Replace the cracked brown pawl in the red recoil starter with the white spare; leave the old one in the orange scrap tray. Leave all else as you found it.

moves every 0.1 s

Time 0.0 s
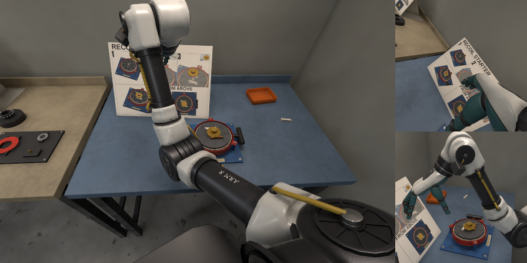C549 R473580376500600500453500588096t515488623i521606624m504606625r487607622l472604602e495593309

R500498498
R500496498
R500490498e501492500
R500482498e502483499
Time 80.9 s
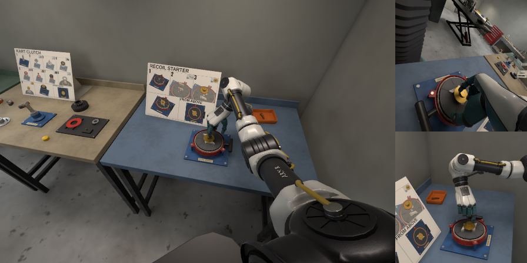C546 R520649390501600500408501461031t515516624i517581627m506544573r490541565l479539559e545601324

R468501497502496503500t500496500i495508499m499500500r500500501l501500500
R488513497i498506499m500500502l500500501
R501515498i498511500m500500502
R503510497500500501500
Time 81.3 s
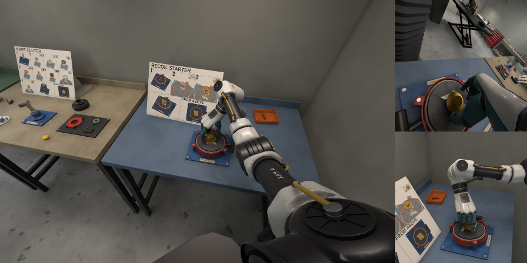C546 R517653388500600500409500459039t515510625i514585626m506544574r490541566l478539559e543602322

R502506497
R499504498500500500500t500507500i501497500
R498502499t500506500
R498501499
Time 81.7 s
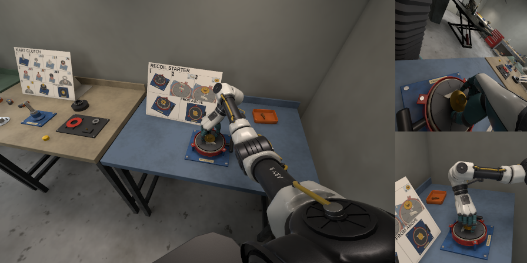C546 R517655388500600500409500459034t515515625i515583626m506544574r490541566l478539559e542602323

Rt500503500i500496500
Rt500498500i500496500
Ri500496500
Ri500495500
Ri500498500
Rt501512498i501489498m500500499r500500499l501500499
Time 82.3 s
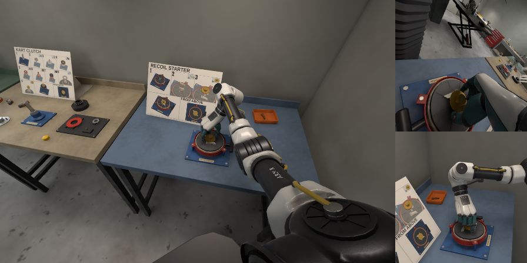C546 R517656388500600500409500459033t515513625i515578626m506544574r490541566l478539559e542602323

Rt501524496i502478495m500500497r500500497l501500497
Rt502532492i503469491
Rt502530493m500500497r500500497
Rt502531491i504468490m500500497r500500497l500500498
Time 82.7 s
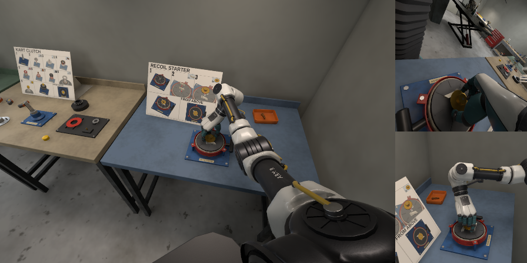C546 R517656388500600500409500459027t515518624i514575625m506544571r490541563l479539556e542602323

Ri505469491m500500497l500500498
R500495499m500500497r500500497l501501498
R500494499m500500497r500500497l501501498
hold
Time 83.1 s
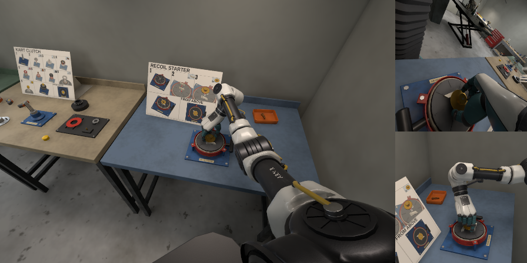C546 R517656388500600500409500459026t516518624i514576625m506544567r491540559l479540553e542602323

Rt501530492m500500497r499501497l500500498
hold
hold
R500495498500507500500m500501498r500501499l500501499
R500495498500514500500
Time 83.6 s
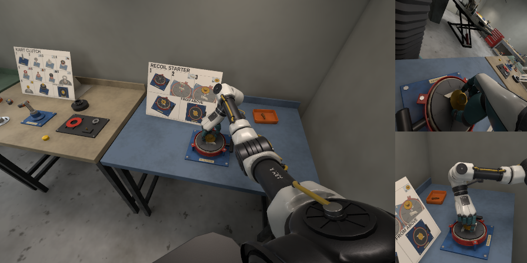C546 R517656388500600500408500461027t515518624i514576625m506544564r490541557l479540552e543603322

R500495498500520500500
R500495499501522500500r500501499l500501499
R500495499501522500500
R499495499501521501500
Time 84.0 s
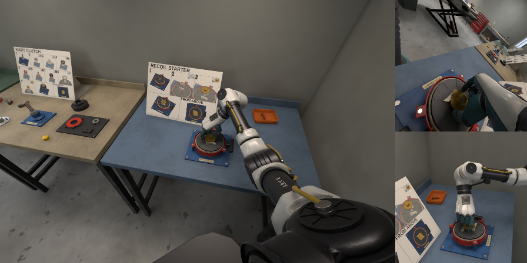C546 R517656388501600500401501489027t514518624i515576625m506545563r490542556l478542551e550610315

R499495499500520501500
R499495499500518500500
R500494499501517500500
R500494499501515500500
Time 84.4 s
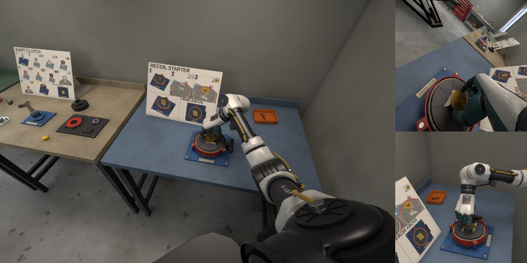C546 R517656388500600500401500514027t514518624i515575625m506545563r490542556l478542551e555614310

R500495499501514500500
R500495499500513500500
R500495499500513500500
R500495499501512500500
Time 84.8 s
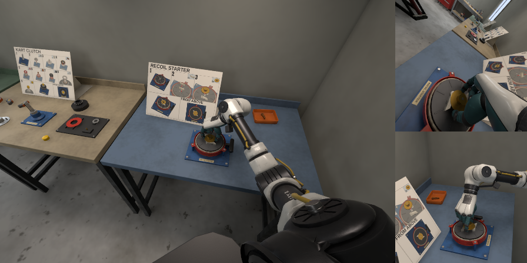C546 R517656388500600499405500532027t514518624i515575625m506545563r490542556l478542551e558617306

R500495499501511500500
R500495499501511500500t504531491
hold
R499494498500503500500
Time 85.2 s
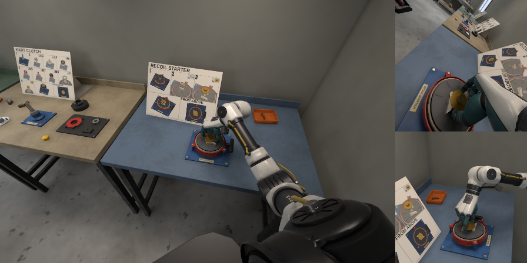C546 R517656388500600500410500544027t514518624i515575625m506545563r490542556l478542551e559619303

hold
hold
R500498498
hold
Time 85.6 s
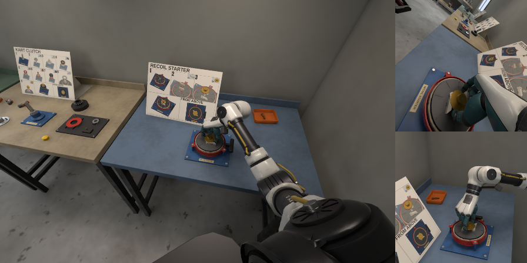C546 R517656388500600500411500545027t514518624i515575625m506545563r490542556l478542551e559619303

hold
hold
R500496499t503527494i504473493
R500495499t501511498i502488498
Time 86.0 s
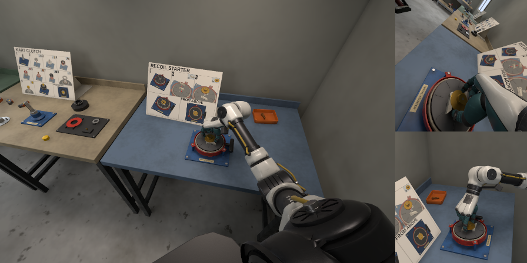C546 R517656388500600500411500545027t514518624i515575625m506545563r490542556l478542551e559619303

Rt500499500i500501500
R499493498t500497500i499503500
R500487498t500496500i499504500
R500483498500499500500m500500502r500499501l500499501
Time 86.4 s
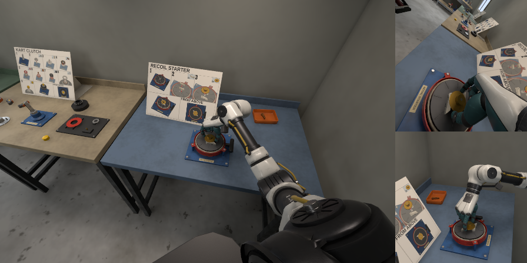C546 R517654388500600500411500545033t514514624i514579625m506545563r490542556l478542551e559618304

R500488498500491500500t500495500i500504500m500499505r500500503l500498504
R499494499500480500500t501497500m500498507r500499504l500499503
R499499499500467500500t501499500i501502500m500499507r500499507l501499505
R499499499500458500500m500500506
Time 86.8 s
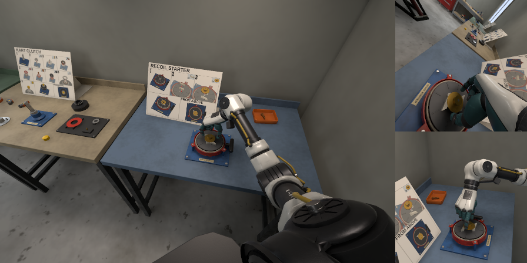C546 R517651389500600500402500521037t515510624i514582625m506543570r490541561l478540554e558614309

R499499499500460500500r500499505l500500503
R500498499500467500500l500500502
R508499500500480499500m500500501l500500502
R514502501
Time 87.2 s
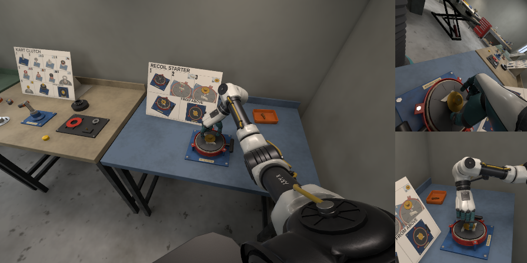C546 R518652388500600500403500476037t515511624i515583625m506543574r490540565l478540558e549606319

R514505501r500500501
R507506502l500499501
R501504508i500499500
R501503515
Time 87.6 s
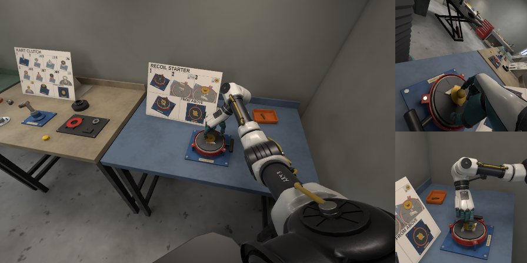C546 R521653391500600500403500475039t515511624i515586625m506543574r490540566l478539559e548604322

R506503517i500496500
R514502514i500495500
R521502506i499495500
R524502498i500493500
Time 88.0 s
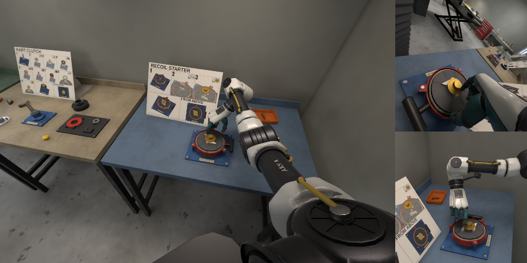C546 R526653396499600500403499475039t515511624i514586625m506543574r490540566l478539560e545595328

R522502488
R516502481i502492501
R508502476
R499502474
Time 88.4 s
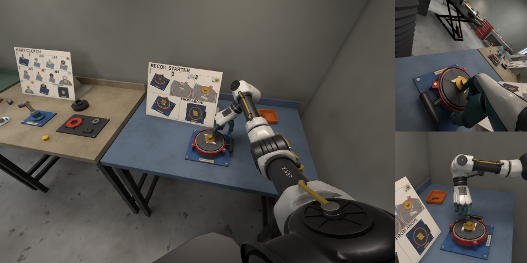C546 R531653392499600501403499476037t515511624i513582625m506543574r490540566l478539560e554602322

R490503476i502495500
R483503481499500499500i502498500
R478502490i502502500
R476501500i501507501
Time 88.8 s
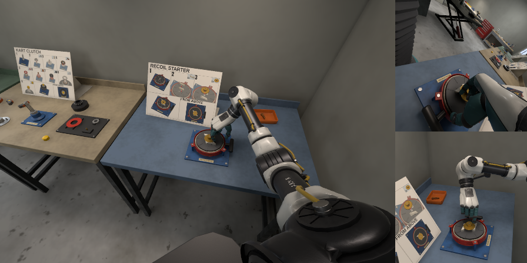C546 R526653386500600500403500476031t515511624i516570624m506543574r490540566l478539560e557608316

R480501510i500512501
R487500515i499513501
R492495513i499516501
R493489511i495518501
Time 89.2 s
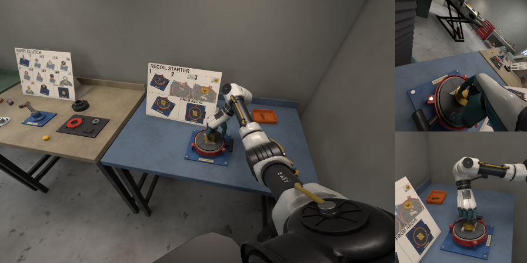C546 R523653389500600498403500474033t515511624i521575625m506543574r490540566l478539560e549605322

R492484509i493516500
R496485503501500500500i495505499
R495490497500496500500i499496500
R493494493500491500500i501500500
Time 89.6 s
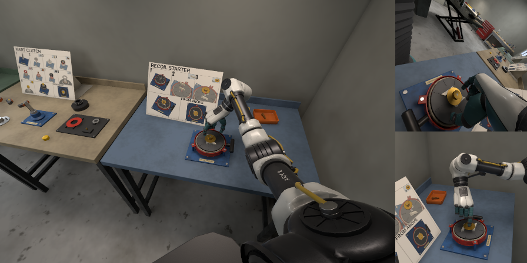C546 R521648390500600500404500473040t515511624i514589625m506543574r490540566l478539560e549603320

R489497491500488500500t500505500i501495501m500500499r500500499l501500499
R489499492500488500500t499500500i501499500m500500501l501500500
R492505495500492500500t500505500i501492500m500500499l500500499
R497512498t501510499i501488499m500500497r500500497l500500497
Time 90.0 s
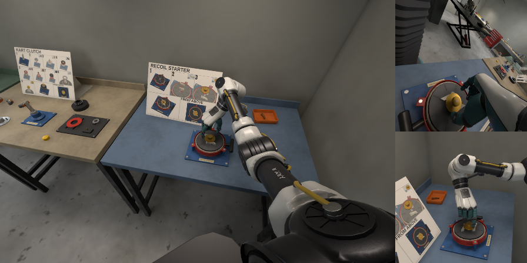C546 R517649388500600500409500459036t515513624i515585626m506543574r490540566l479539559e544602323

R500514498t500496500i499500500m500500501r500500501l500500501
R500510499m500500502
R500506498i499507500m500500502l500500502
R499504498t500504500i500496500
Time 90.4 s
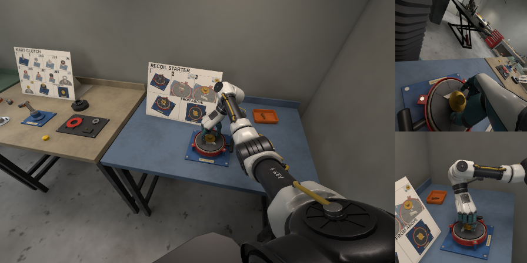C546 R517654388500600500409500459038t515510624i515584626m506543574r490540566l479539560e543602323

R499502498t500506500i500496500
R499501498t500506500i500495500
Rt500504500i500495500
Rt500503500i500495500
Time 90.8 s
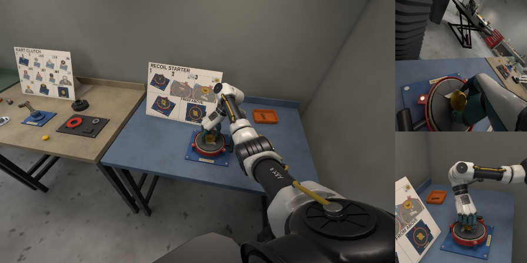C546 R517655388500600500409500459030t515516624i515579626m506543574r490540566l479539560e542602323

Rt500504499i501495499r500500499
Rt501516497i502483497m500500497r500500497l500500498
Rt502527493i503472493l501500497
Rt503530492i504469492m500500497r500500497
Rt502532491i504468491m500500497r500500497l501501497
Rm500500497r500500497
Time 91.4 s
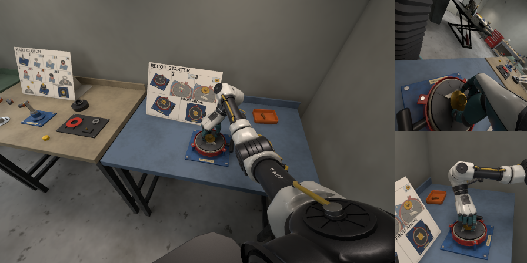C546 R517655388500600500409500459027t515518624i515577625m506543570r491540562l479540556e542602323

Rm500500497r500500497l500500498
Rt503531491m500500497r500500497l500500498
hold
R500499499m500500497r500501497l500501498
hold
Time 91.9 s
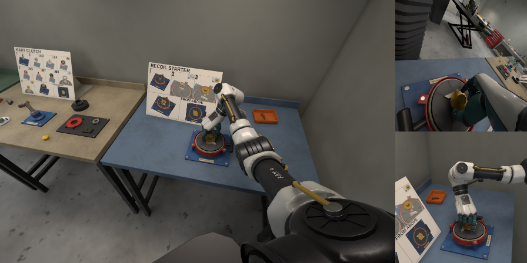C546 R517656388500600500409500459027t515518624i514577625m506544566r491540558l479540553e542602323

R499499499
Rm500501498r499501499l500501499
hold
hold
R500499499500507500500t502531491m500501499r500501499l500501499
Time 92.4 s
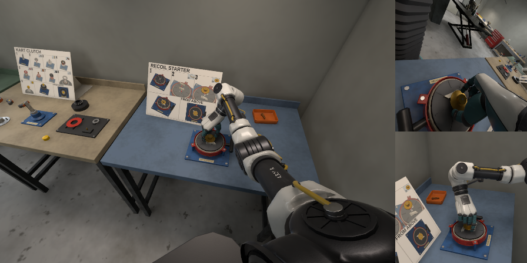C546 R517656388500600500409500459027t515518624i514577625m506545563r490542557l478541552e542602323

R500499499500515500500
R500499498500520500500
R500499498501523500500
R499498499501523500500
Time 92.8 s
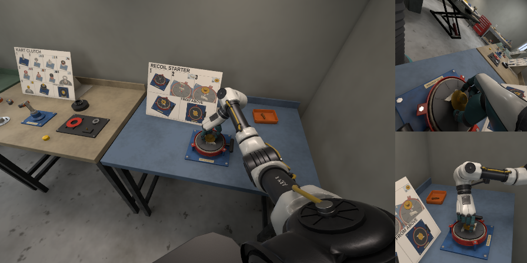C546 R517656388500600500401500485027t511519624i515577625m506545563r490542556l478542551e548608318

R499497499500522500500t508531492r500501500
R499497500500520501500
R499497500500518501500
R499497500501513501500t510531492
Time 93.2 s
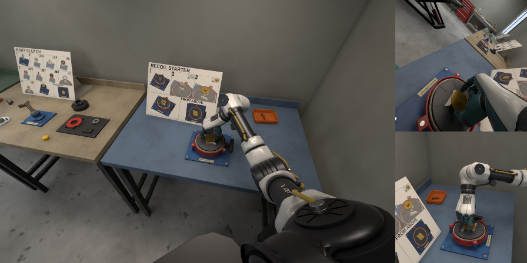C546 R517656388500600499400500509027t509518624i516576625m506545563r490543556l478542551e554613311

R500497500501509501500t511532491
R500497500501507500500
R500497500500506500500t513532491
R500497500500506500500
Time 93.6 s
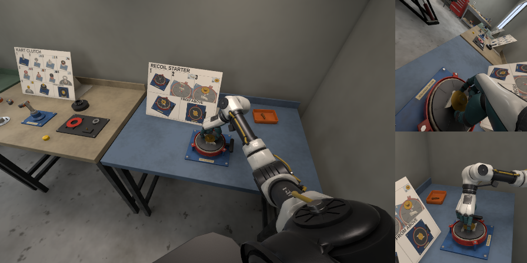C546 R517656388501600500401501517027t508518624i517576625m506545563r490543556l478542551e556615309

R500497500500506501500t515532491
R500498499500499500500
Rt517533491
hold
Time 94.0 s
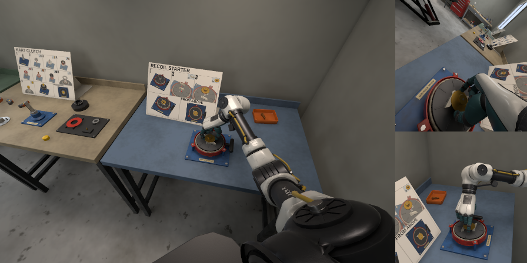C546 R517656388501600499401501515028t509518624i517576625m506545563r490543556l478542551e556615310

hold
Rt517533490
Rt513527493i501474493
Rt506510499i500490499
Rt499499500i500501500
Rt500497500i500503500
Rt500496500i500504500
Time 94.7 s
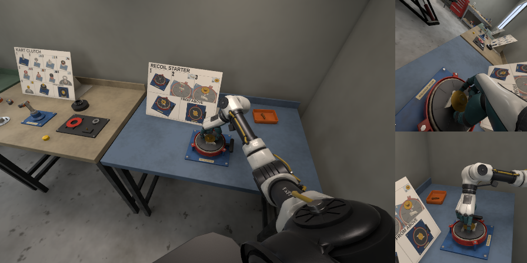C546 R517656388501600499401501516031t509516624i517579626m506545563r490543556l478542551e556615310

R499496499t503488500i499511500m500499505r500500503l500500502
R499493498t504493500i498509500m500499506r500499504l501498505
R499482498t504486500i499514499m500500506r500498507l501496505
R500471498501500500500t503491500i499507499m500500506l500499503
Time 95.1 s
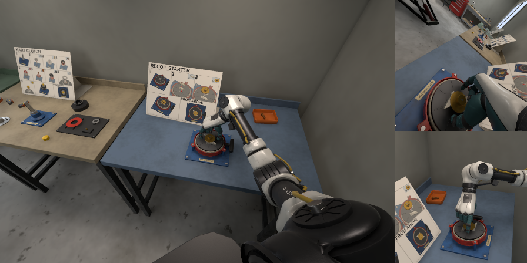C546 R517654388501600499401501517046t513506624i516590626m506544568r490542560l479540555e557614309

R500453498506500501500i500504500m500499505r499500503l500500503
R500442497511500502500t501498500m500499504r500500502l500500503
R501440496519501503500r500500502l501499503
R501449494525501504500m500500501
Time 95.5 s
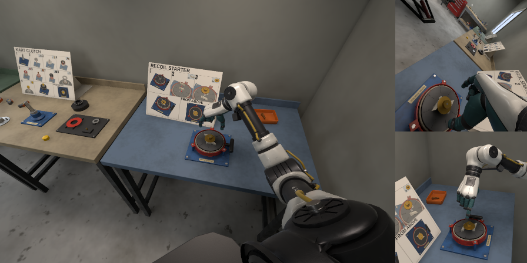C546 R517633388499599514402496517055t515499624i515594626m506543574r490541564l478539559e566611309

R500465493526500504500r500499501
R499480494523499504500r500499501
R499493497518499503500
R499498498513500502500
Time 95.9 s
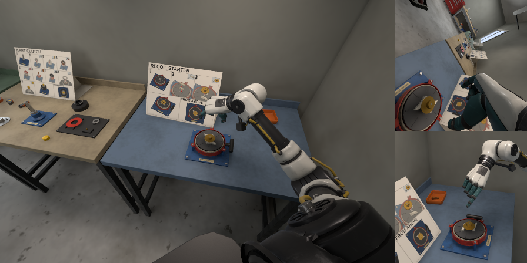C546 R517624387494590544402486514055t515499624i515594626m506544574r490540566l479539559e581609301

R498499499507500501500
hold
hold
hold
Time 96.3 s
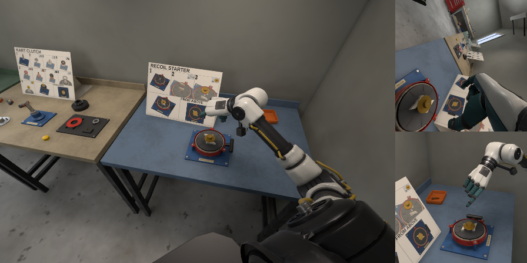C546 R517624387493587550402485513055t515499624i515594626m506544574r490540566l479539559e583609298

hold
hold
hold
R499499499
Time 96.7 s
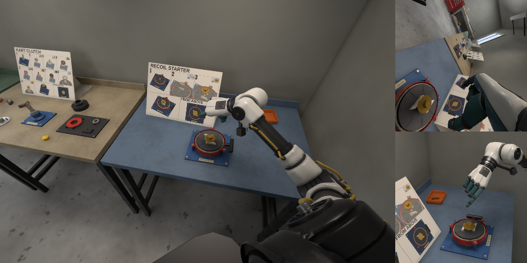C546 R517624387493587549402485513055t515499624i515594626m506544574r490540566l479539559e583609298

hold
